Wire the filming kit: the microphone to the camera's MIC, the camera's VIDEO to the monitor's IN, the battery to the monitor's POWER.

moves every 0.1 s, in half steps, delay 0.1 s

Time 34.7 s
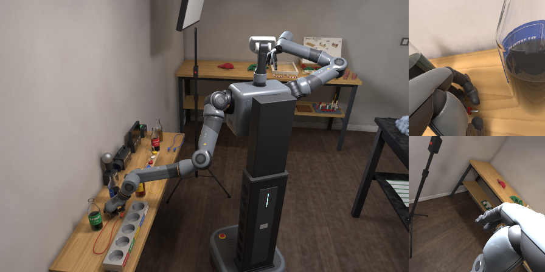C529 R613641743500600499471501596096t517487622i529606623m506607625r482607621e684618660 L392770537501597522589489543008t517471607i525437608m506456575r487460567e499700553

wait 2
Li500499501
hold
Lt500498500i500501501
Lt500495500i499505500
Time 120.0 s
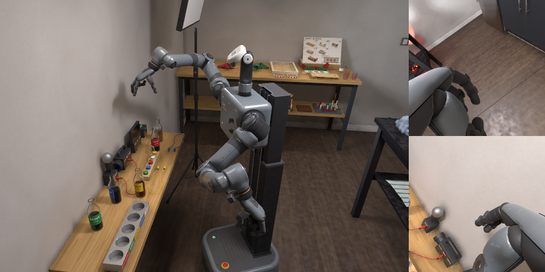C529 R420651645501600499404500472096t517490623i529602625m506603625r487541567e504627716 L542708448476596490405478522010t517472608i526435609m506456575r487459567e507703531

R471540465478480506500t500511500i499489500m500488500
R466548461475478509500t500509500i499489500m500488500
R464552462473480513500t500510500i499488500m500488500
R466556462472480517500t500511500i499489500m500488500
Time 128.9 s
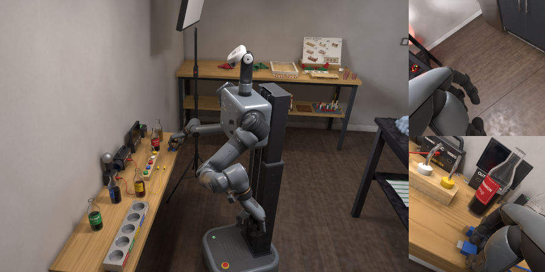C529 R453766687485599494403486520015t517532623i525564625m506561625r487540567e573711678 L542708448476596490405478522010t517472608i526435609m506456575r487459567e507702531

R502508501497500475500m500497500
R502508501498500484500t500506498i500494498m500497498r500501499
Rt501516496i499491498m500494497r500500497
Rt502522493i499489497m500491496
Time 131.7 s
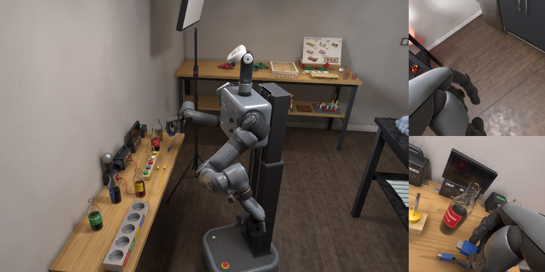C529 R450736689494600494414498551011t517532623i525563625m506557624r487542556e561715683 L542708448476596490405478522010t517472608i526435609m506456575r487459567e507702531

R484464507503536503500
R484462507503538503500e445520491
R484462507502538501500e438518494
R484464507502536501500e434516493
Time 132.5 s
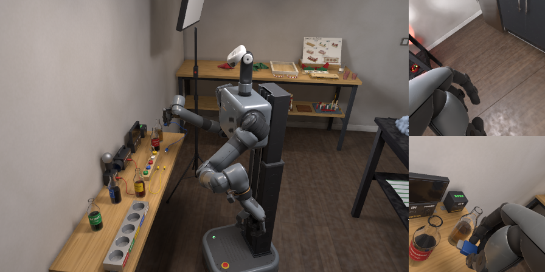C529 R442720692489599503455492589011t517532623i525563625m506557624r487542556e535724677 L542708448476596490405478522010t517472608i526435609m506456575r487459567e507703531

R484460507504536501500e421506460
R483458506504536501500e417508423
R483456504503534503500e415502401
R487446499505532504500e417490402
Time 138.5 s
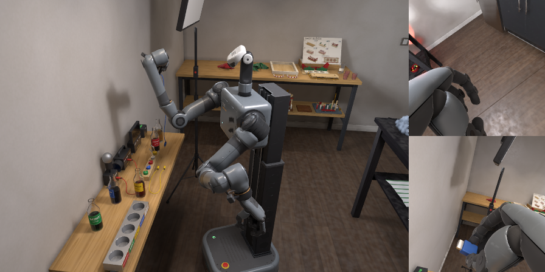C529 R435631672467587537530472591011t517532623i525563625m506557624r487542556e466680623 L542708448476596490405478522010t517472608i526435609m506456575r487459567e507703531

hold
hold
hold
hold
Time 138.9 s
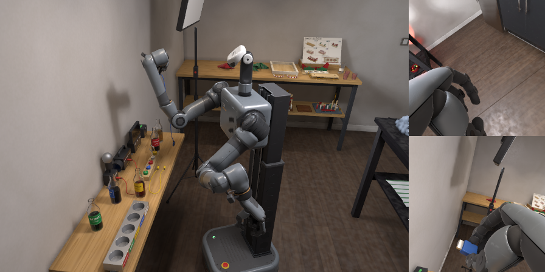C529 R435631672467587537530472591011t517532623i525563625m506557624r487542556e466680623 L542708448476596490405478522010t517472608i526435609m506456575r487459567e507703531

hold
hold
hold
hold
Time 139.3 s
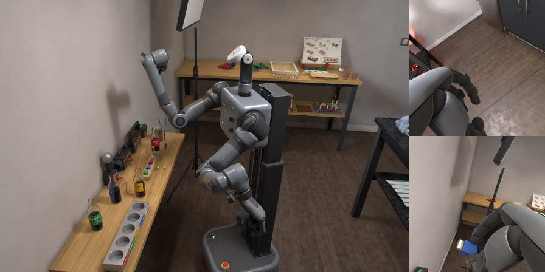C529 R435631672467587537530472591011t517532623i525563625m506557624r487542556e466680623 L542708448476596490405478522010t517472608i526435609m506456575r487459567e507703531

hold
hold
hold
hold
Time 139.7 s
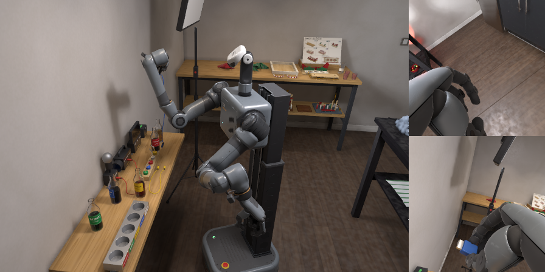C529 R435631672467587537530472591011t517532623i525563625m506557624r487542556e466680623 L542708448476596490405478522010t517472608i526435609m506456575r487459567e507703531

hold
hold
hold
hold
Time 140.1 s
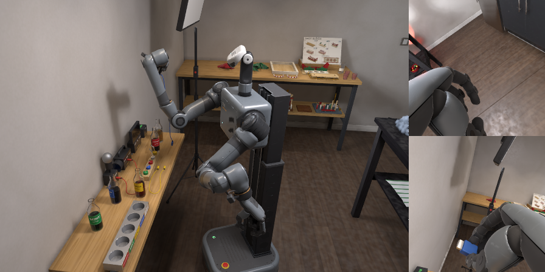C529 R435631672467587537530472591011t517532623i525563625m506557624r487542556e466680623 L542708448476596490405478522010t517472608i526435609m506456575r487459567e507703531

hold
hold
hold
hold
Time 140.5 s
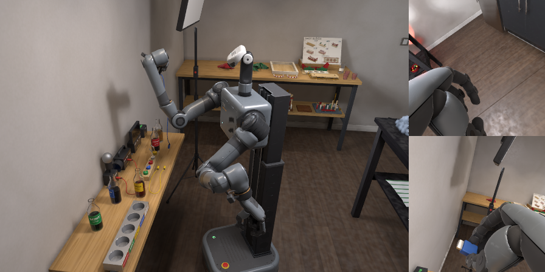C529 R435631672467587537530472591011t517532623i525563625m506557624r487542556e466680623 L542708448476596490405478522010t517472608i526435609m506456575r487459567e507703531

hold
hold
hold
hold
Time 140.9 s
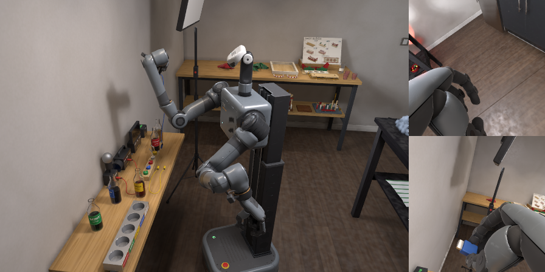C529 R435631672467587537530472591011t517532623i525563625m506557624r487542556e466680623 L542708448476596490405478522010t517472608i526435609m506456575r487459567e507703531

hold
hold
hold
hold
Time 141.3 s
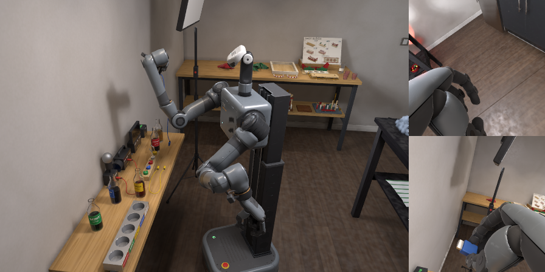C529 R435631672467587537530472591011t517532623i525563625m506557624r487542556e466680623 L542708448476596490405478522010t517472608i526435609m506456575r487459567e507703531

hold
hold
hold
hold
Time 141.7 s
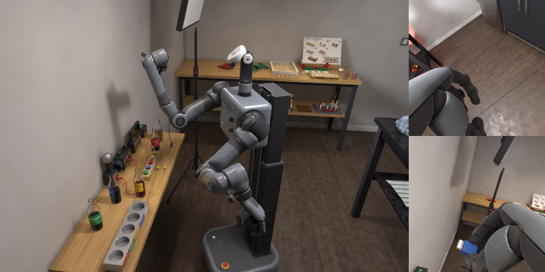C529 R435631672467587537530472591011t517532623i525563625m506557624r487542556e466680623 L542708448476596490405478522010t517472608i526435609m506456575r487459567e507703531

hold
hold
hold
hold
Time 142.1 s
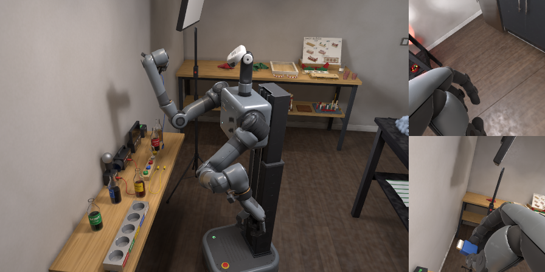C529 R435631672467587537530472591011t517532623i525563625m506557624r487542556e466680623 L542708448476596490405478522010t517472608i526435609m506456575r487459567e507703531

hold
hold
hold
hold
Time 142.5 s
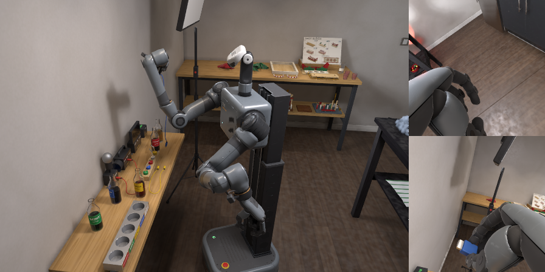C529 R435631672467587537530472591011t517532623i525563625m506557624r487542556e466680623 L542708448476596490405478522010t517472608i526435609m506456575r487459567e507703531

hold
hold
hold
hold
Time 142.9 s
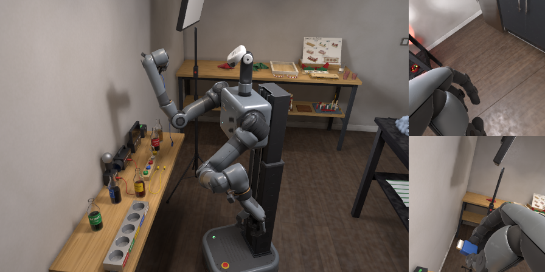C529 R435631672467587537530472591011t517532623i525563625m506557624r487542556e466680623 L542708448476596490405478522010t517472608i526435609m506456575r487459567e507703531

hold
hold
hold
hold
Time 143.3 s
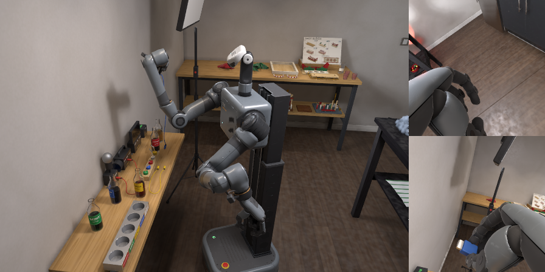C529 R435631672467587537530472591011t517532623i525563625m506557624r487542556e466680623 L542708448476596490405478522010t517472608i526435609m506456575r487459567e507703531

hold
hold
hold
hold
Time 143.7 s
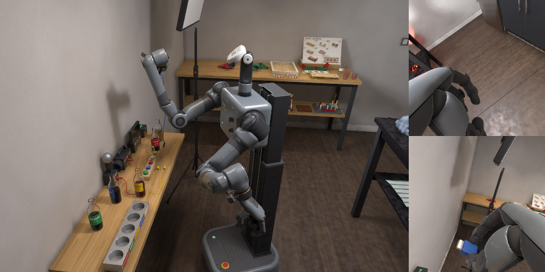C529 R435631672467587537530472591011t517532623i525563625m506557624r487542556e466680623 L542708448476596490405478522010t517472608i526435609m506456575r487459567e507703531

hold
hold
hold
hold
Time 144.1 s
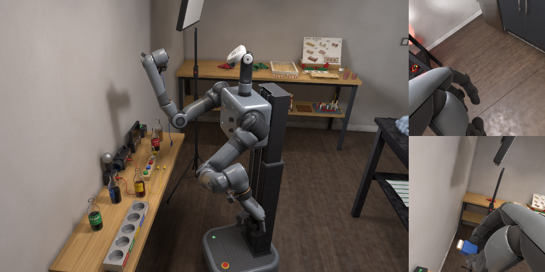C529 R435631672467587537530472591011t517532623i525563625m506557624r487542556e466680623 L542708448476596490405478522010t517472608i526435609m506456575r487459567e507703531

hold
hold
hold
hold
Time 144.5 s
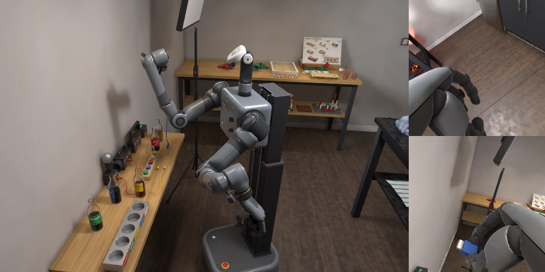C529 R435631672467587537530472591011t517532623i525563625m506557624r487542556e466680623 L542708448476596490405478522010t517472608i526435609m506456575r487459567e507703531

hold
hold
hold
hold
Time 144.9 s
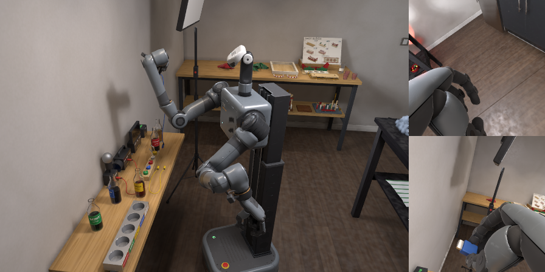C529 R435631672467587537530472591011t517532623i525563625m506557624r487542556e466680623 L542708448476596490405478522010t517472608i526435609m506456575r487459567e507703531

hold
hold
hold
hold
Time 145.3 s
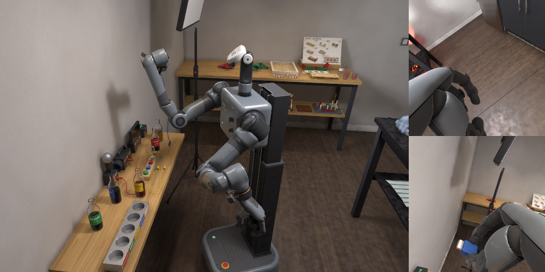C529 R435631672467587537530472591011t517532623i525563625m506557624r487542556e466680623 L542708448476596490405478522010t517472608i526435609m506456575r487459567e507703531

hold
hold
hold
hold
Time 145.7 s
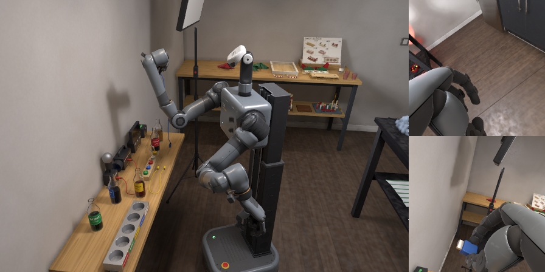C529 R435631672467587537530472591011t517532623i525563625m506557624r487542556e466680623 L542708448476596490405478522010t517472608i526435609m506456575r487459567e507703531

hold
hold
hold
hold
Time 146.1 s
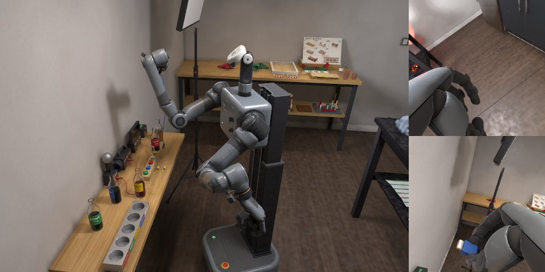C529 R435631672467587537530472591011t517532623i525563625m506557624r487542556e466680623 L542708448476596490405478522010t517472608i526435609m506456575r487459567e507703531

hold
hold
hold
hold
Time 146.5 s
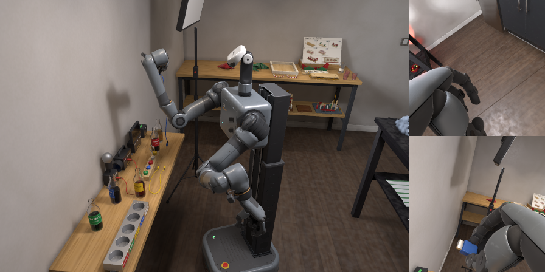C529 R435631672467587537530472591011t517532623i525563625m506557624r487542556e466680623 L542708448476596490405478522010t517472608i526435609m506456575r487459567e507703531

hold
hold
hold
hold
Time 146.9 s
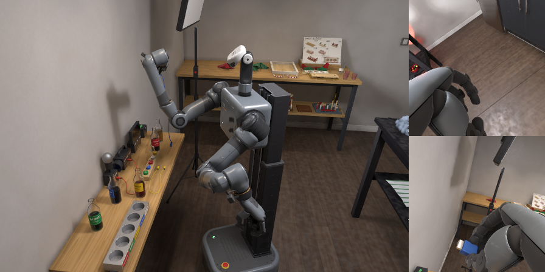C529 R435631672467587537530472591011t517532623i525563625m506557624r487542556e466680623 L542708448476596490405478522010t517472608i526435609m506456575r487459567e507703531

hold
hold
hold
hold
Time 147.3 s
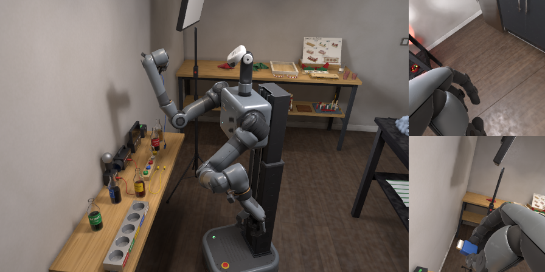C529 R435631672467587537530472591011t517532623i525563625m506557624r487542556e466680623 L542708448476596490405478522010t517472608i526435609m506456575r487459567e507703531

hold
hold
hold
hold
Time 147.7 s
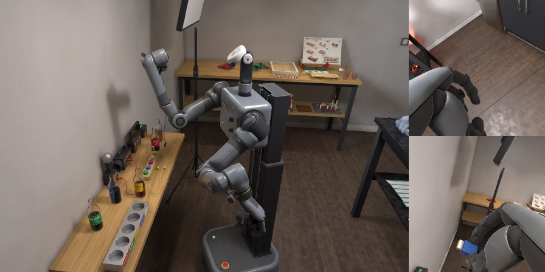C529 R435631672467587537530472591011t517532623i525563625m506557624r487542556e466680623 L542708448476596490405478522010t517472608i526435609m506456575r487459567e507703531

hold
hold
hold
hold
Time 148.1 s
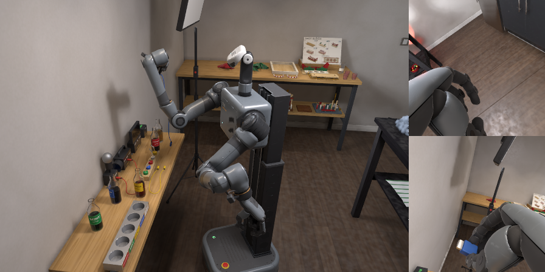C529 R435631672467587537530472591011t517532623i525563625m506557624r487542556e466680623 L542708448476596490405478522010t517472608i526435609m506456575r487459567e507703531

hold
hold
hold
hold
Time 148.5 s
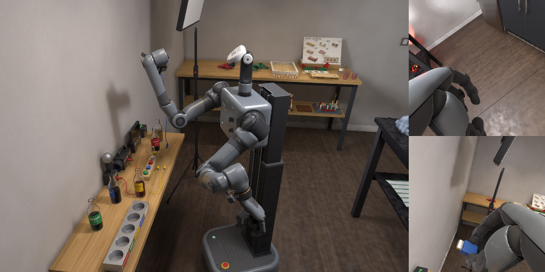C529 R435631672467587537530472591011t517532623i525563625m506557624r487542556e466680623 L542708448476596490405478522010t517472608i526435609m506456575r487459567e507703531

hold
hold
hold
R500508500
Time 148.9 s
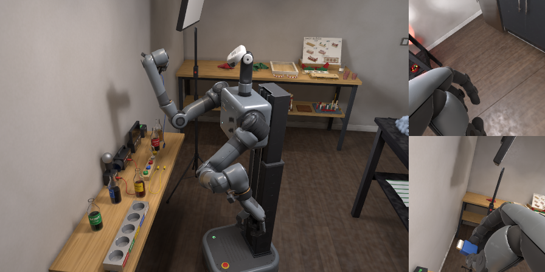C529 R435631672467587537530472591011t517532623i525563625m506557624r487542556e466680623 L542708448476596490405478522010t517472608i526435609m506456575r487459567e507703531

R500520500
R499536497502502501500
R500550496503504499500
R500556496
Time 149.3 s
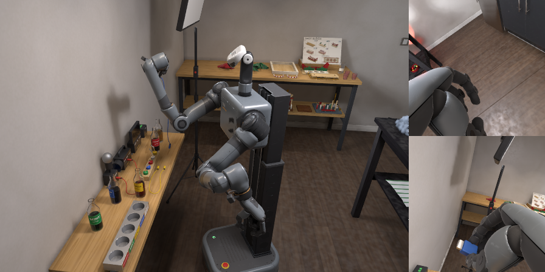C529 R434637671467586538531471591011t517532623i525563625m506557624r487542556e468684623 L542708448476596490405478522010t517472608i526435609m506456575r487459567e507703531

R501558498501502498500
R503554508501502498500e526544515
R505548515e520540525
R508540527e517536528
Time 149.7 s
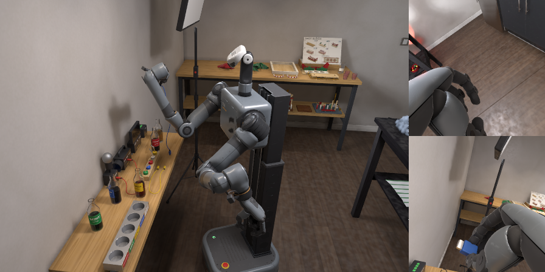C529 R435649672468586540532470590011t517532623i525563625m506557624r487542556e475695625 L542708448476596490405478522010t517472608i526435609m506456575r487459567e507703531

R509536536e516532530
R512536539e517530526
R512538539497500497500e518530531
R511544541495500496500e520528530
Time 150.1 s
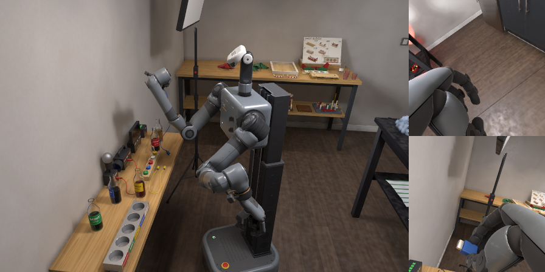C529 R437657680469587539532471590011t517532623i525563625m506557624r487542556e479703631 L542708448476596490405478522010t517472608i526435609m506456575r487459567e507703531

R512548546493500495500
R511554548492498493500
R510556545490498492500
R507558546491498494500e526528526
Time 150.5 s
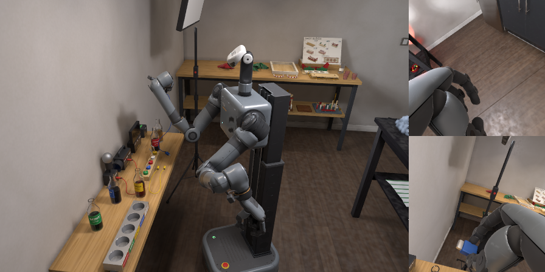C529 R440670691473591533529475592011t517532623i525563625m506557624r487542556e486710636 L542708448476596490405478522010t517472608i526435609m506456575r487459567e507702531

R502560548493498495500e531530530
R496562552
R489564554
R485566552
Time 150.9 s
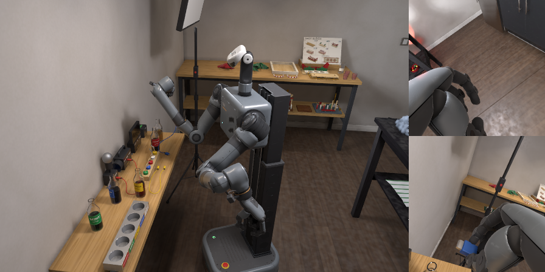C529 R440682701475592530528477593011t517532623i525563625m506557624r487542556e491715641 L542708448476596490405478522010t517472608i526435609m506456575r487459567e507702531

R485566548498500499500e533522526
R477564536494498500500e524518536
R467560523488496502500e511508520
R456556502481496503500e493496495
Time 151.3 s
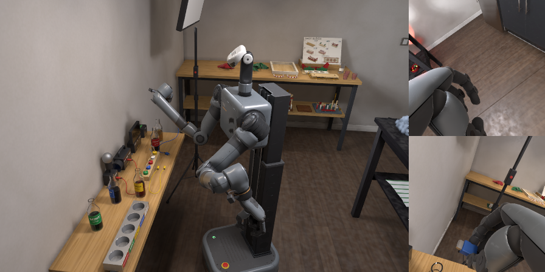C529 R435697710475593527527480594011t517532623i525563625m506557624r487542556e498719646 L542708448476596490405478522010t517472608i526435609m506456575r487459567e507703531

R447552483479494504500
R438550477482494508500
R435550478484494513500
R438550483490494520500e509506504
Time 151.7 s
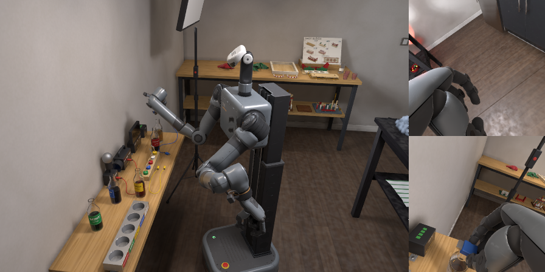C529 R423709706470595512524495597011t517532623i525563625m506557624r487542556e495718644 L542708448476596490405478522010t517472608i526435609m506456575r487459567e507703531

R443550486497496523500e523514518
R452552485500498517500e529516525
R462552482500498511500e526514532
R470552479e523514539
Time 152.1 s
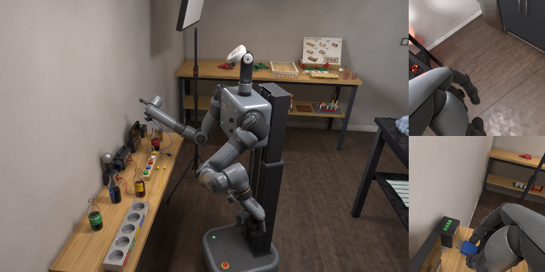C529 R410722702457590508521501598011t517532623i525563625m506557624r487542556e500721648 L542708448476596490405478522010t517472608i526435609m506456575r487459567e507702531

R478548480501500503500e518510540
R484536487499500502500e514506529
R490524492e506502517
hold
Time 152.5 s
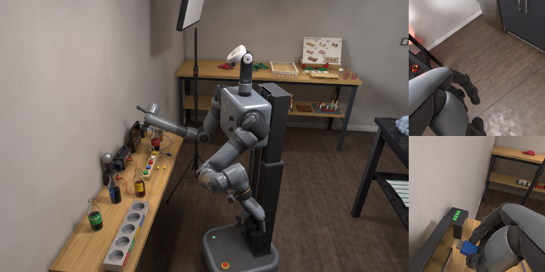C529 R406730699456589508522502598011t517532623i525563625m506557624r487542556e502722654 L542708448476596490405478522010t517472608i526435609m506456575r487459567e507703531

R499502497
hold
hold
R496510499500500494500e494498515
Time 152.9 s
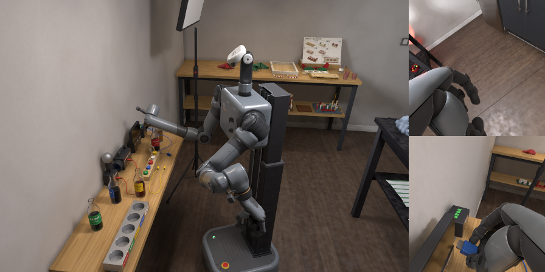C529 R405731699456589508521502598011t517532623i525563625m506557624r487542556e503722655 L542708448476596490405478522010t517472608i526435609m506456575r487459567e507703531

R492524499500500485500e486492529
R489540500499502476500e474486522
R486552498499502471500
R483558495498500467500
